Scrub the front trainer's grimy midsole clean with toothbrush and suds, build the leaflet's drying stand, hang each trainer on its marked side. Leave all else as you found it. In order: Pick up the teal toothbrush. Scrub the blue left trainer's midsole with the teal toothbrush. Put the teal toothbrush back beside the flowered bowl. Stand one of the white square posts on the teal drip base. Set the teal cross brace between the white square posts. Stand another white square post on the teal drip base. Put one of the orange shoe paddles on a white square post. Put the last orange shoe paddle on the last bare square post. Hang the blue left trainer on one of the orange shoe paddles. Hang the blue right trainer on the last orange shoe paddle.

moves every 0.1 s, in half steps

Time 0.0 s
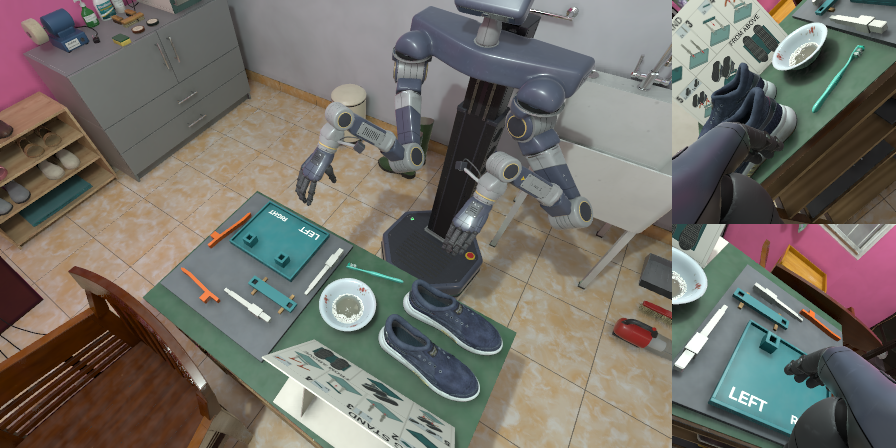C553 R479713443500600500432500427096t515488623i521606624m504606625r487607622l472604602e549713477 L580728408500600500568500573096t515512623i521394624m504394625r487393622l472396602e663720420

R500498503 L500498503
R500494503 L500494503
R500484503e500486500 L500484503e498486499
R500472503e500470500 L500470503e499470502
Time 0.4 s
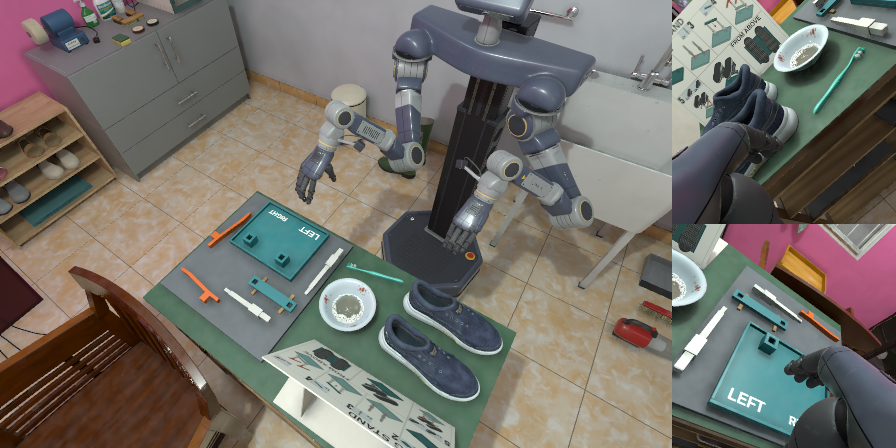C553 R479711443500600500432500427096t515488623i521606624m504606625r487607622l472604602e549712477 L580725408500600500568500573096t515512623i521394624m504394625r487393622l472396602e663719420

R500458503e500460500 L500458503e498458499
R500450506e497454497 L500448503e495454490
R499450504e495454496 L500450503e495454490
R499456502e497458497 L500456503e498458496
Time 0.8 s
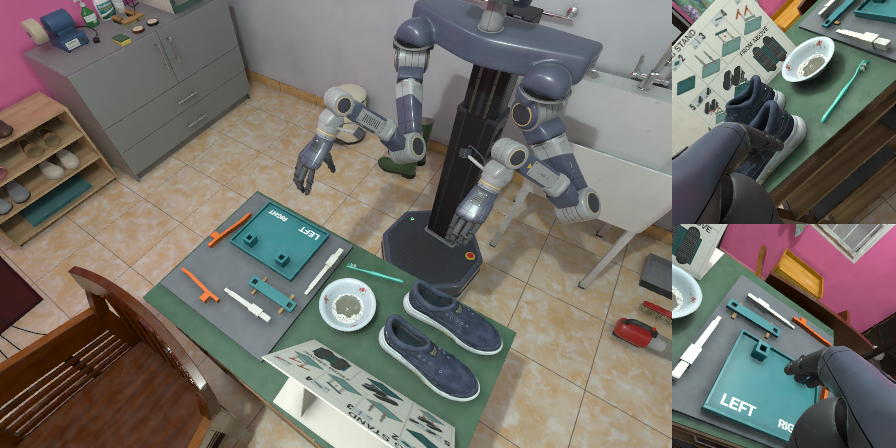C553 R478701444500600500432500427096t515488623i521606624m504606625r487607622l472604602e548702477 L581715408500600500568500573096t515512623i521394624m504394625r487393622l472396602e663709419

R500460503e500460500 L500460503e498460499
R500460503e500462500 L500460503e497462500
R500460503e499462502 L500460503e497462500
R500462503e499462502 L499462504e500460500
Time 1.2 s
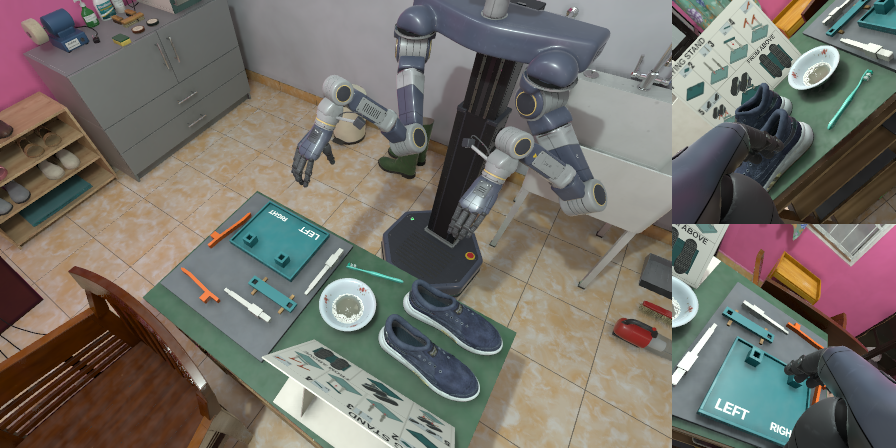C553 R478692443500600500432500427096t515488623i521606624m504606625r487607622l472604602e548694477 L581706408500600500568500573096t515512623i521394624m504394625r487393622l472396602e662700419

R500462503e502462501 L499462504e500460500
R500460503e500460500 L500460503e500460500
R500460503e500460500 L500458503e500460500
R500466503e502464504 L500464503e503464505
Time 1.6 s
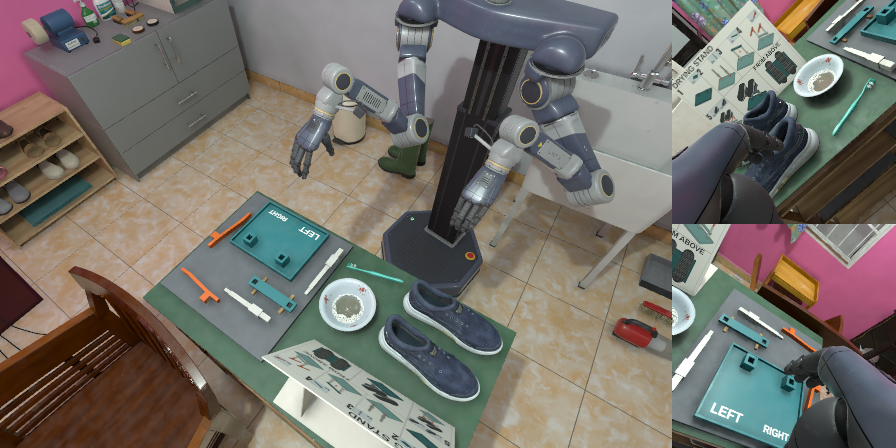C553 R478683443500600500432500427096t515488623i521606624m504606625r487607622l472604602e548685477 L580697408500600500568500573096t515512623i521394624m504394625r487393622l472396602e663691419

R500478503e503474505 L500478503e504474511
hold
L500498503
hold
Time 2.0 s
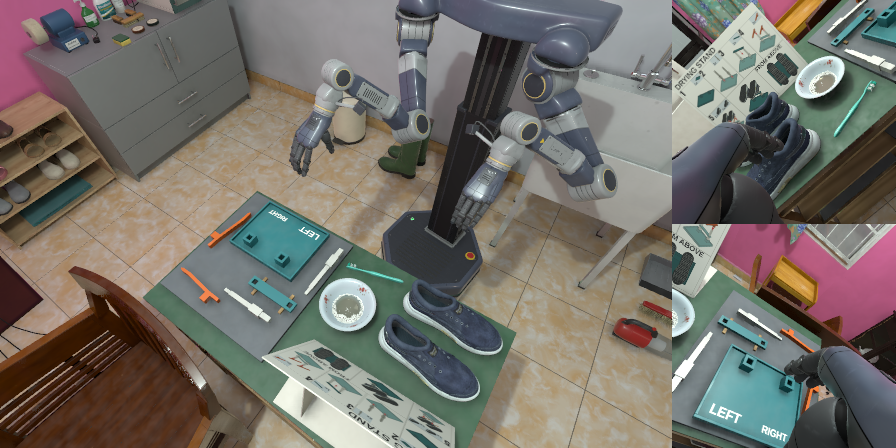C553 R479682443500600500432500427096t515488623i521606624m504606625r487607622l472604602e549682478 L581696408500600500568500573096t515512623i521394624m504394625r487393622l472396602e663688421

hold
hold
B500500501
B503500508
B506499520
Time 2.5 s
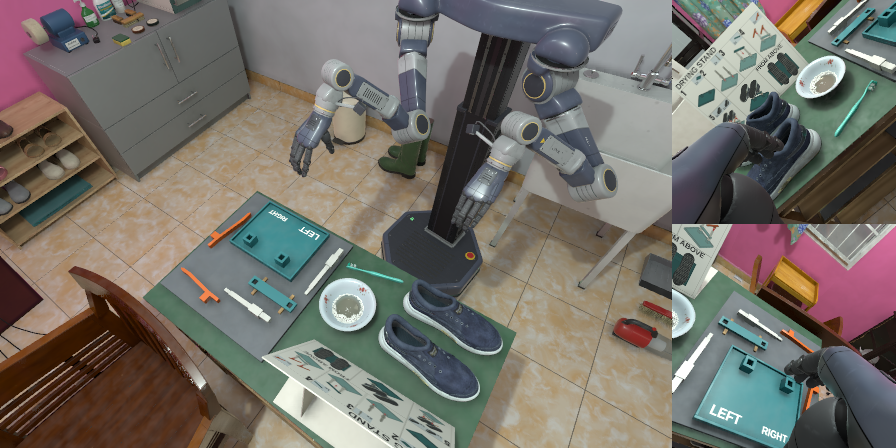C553 R479681442500600500432500426096t515488623i521606624m504606625r487607622l472604602e549682477 L581696408500600500568500574096t515512623i521394624m504394625r487393622l472396602e664688421

B510498533
B513498545
B517498554
B519497562
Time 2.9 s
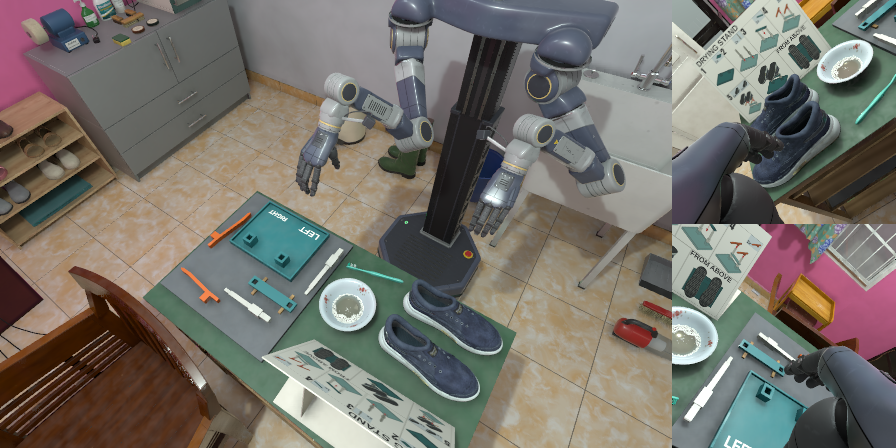C553 R485682422500600500442500418096t515488623i521606624m504606625r487607622l472604602e550681466 L591696401500600500558500582096t515512623i521394624m504394625r487393622l472396602e672688425

B521497569
B522498573
B523498575
R502498504 B522497575
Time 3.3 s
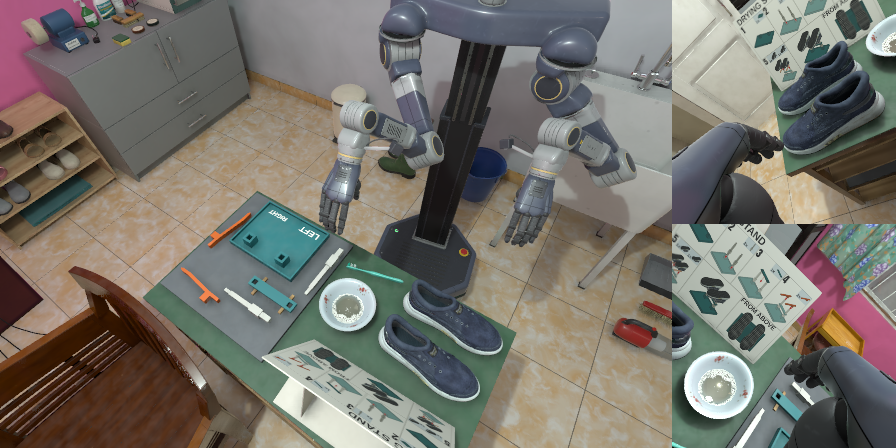C553 R502682391500600500462500408096t515488623i521606624m504606625r487607622l472604602e556681448 L610696394500600500538500592096t515512623i521394624m504394625r487393622l472396602e683688435

B522497572
B520498567
B518498560
B516498552
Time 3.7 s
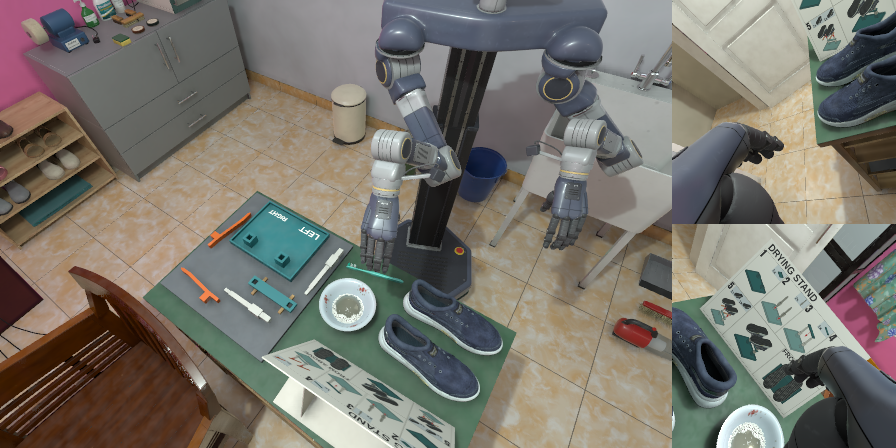C553 R524682367500600500482500402096t515488623i521606624m504606625r487607622l472604602e565682433 L629696391500600500518500598096t515512623i521394624m504394625r487393622l472396602e692688447

B513498542
B509498531
B505499518
hold
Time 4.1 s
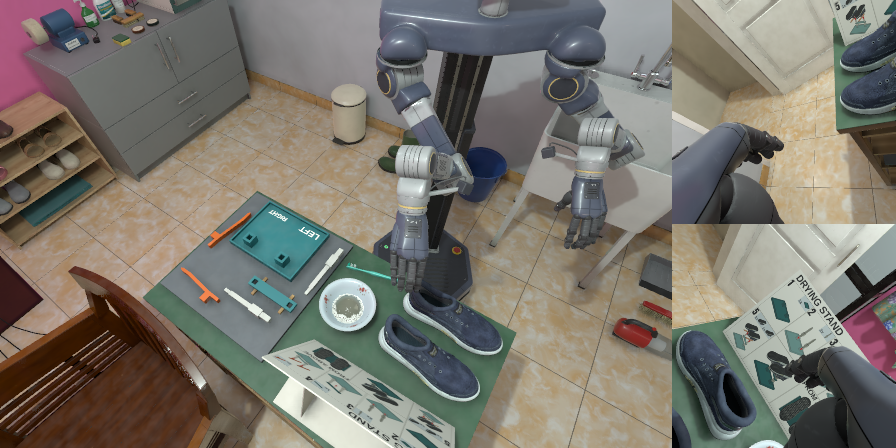C553 R536682356500600500492500400096t515488623i521606624m504606625r487607622l472604602e570682427 L638696391499600500508500600096t515512623i521394624m504394625r487393622l472396602e695688453

hold
hold
hold
hold
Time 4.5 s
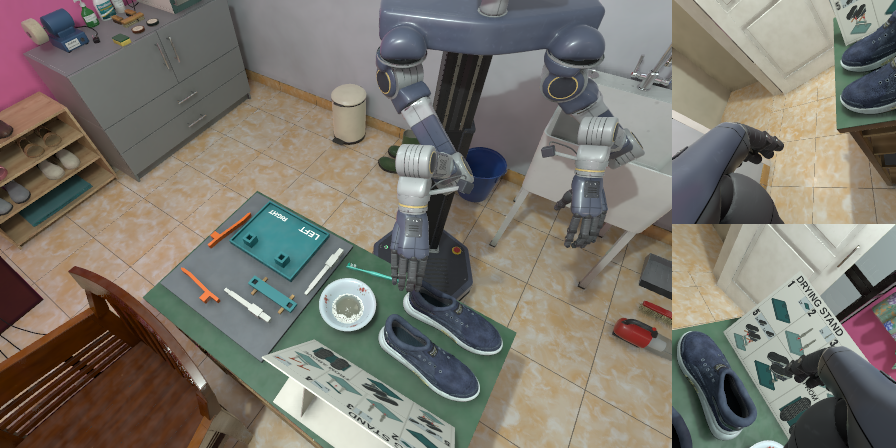C553 R536681357500600500492500400096t515488623i521606624m504606625r487607622l472604602e570682427 L638696392500600500508500600096t515512623i521394624m504394625r487393622l472396602e695688453

hold
R497496500497498500500
R498488496494496500500e491500495
R496478489493494502500e482502490
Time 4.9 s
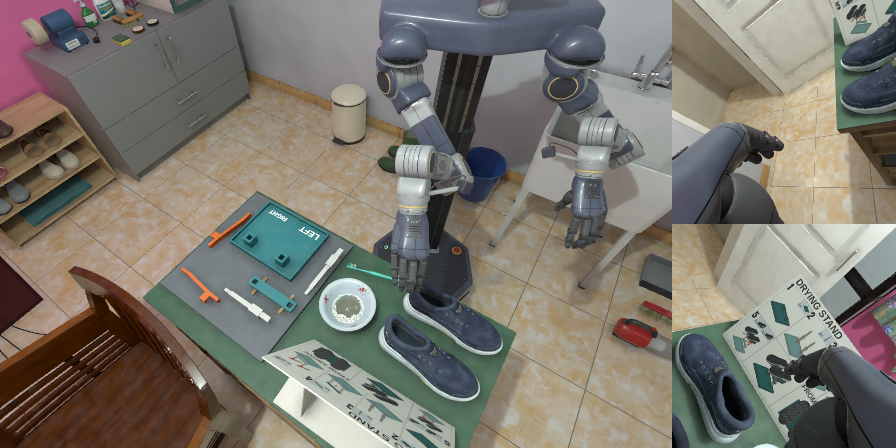C553 R536680356500600498493498400096t515488623i521606624m504606625r487607622l472604602e569682426 L638696392500600500508500600096t515512623i521394624m504394625r487393622l472396602e695688453

R496472480489490504500e472504486
R497466473485486505500e465506485
R498460472482482505500e459506483
R501456472481480507500e451506481
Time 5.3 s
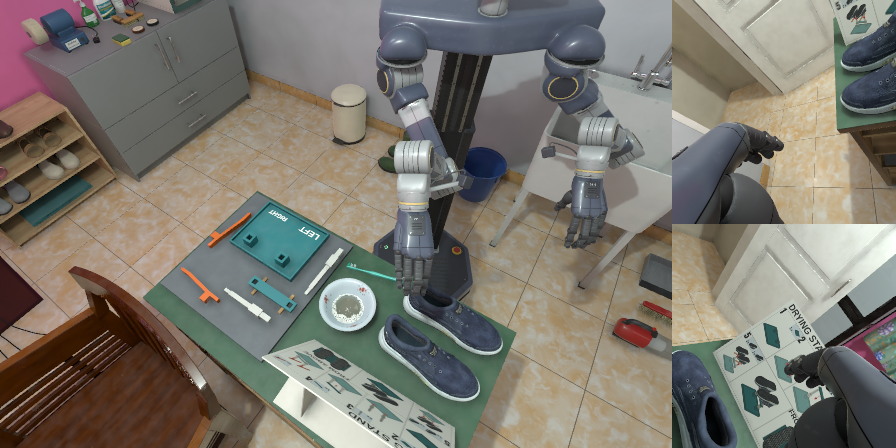C553 R536673349496599488504488401096t515488623i521606624m504606625r487607622l472604602e562682423 L638696392500600500508500600096t515512623i521394624m504394625r487393622l472396602e695688453

R502456473479476508500e441508483
R505460476481472510500e434508484
R507466480484470512500e428506488
R509478484488468514500e423506491
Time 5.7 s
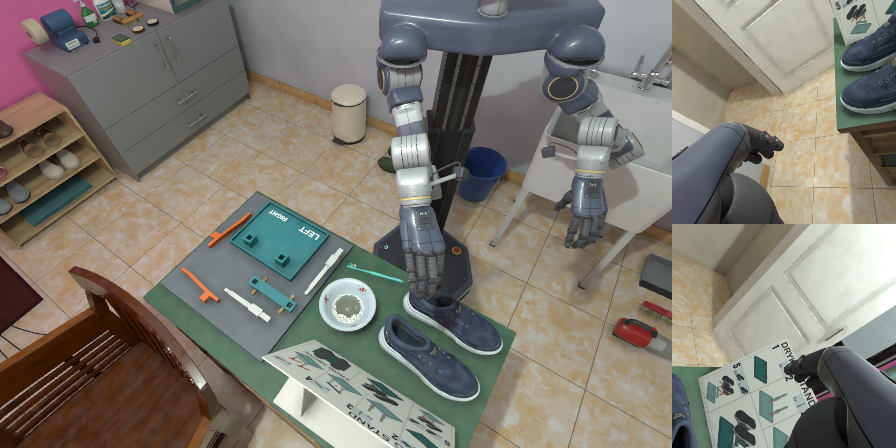C553 R537664343491596473525476406096t515488623i521606624m504606625r487607622l472604602e548684420 L638696392500600500508500600096t515512623i521394624m504394625r487393622l472396602e695688453

R512490489491466513500e419508495
R510504498495464514500e415508500
R506520505501464514500e414506507
R499534513507464514500e413504514
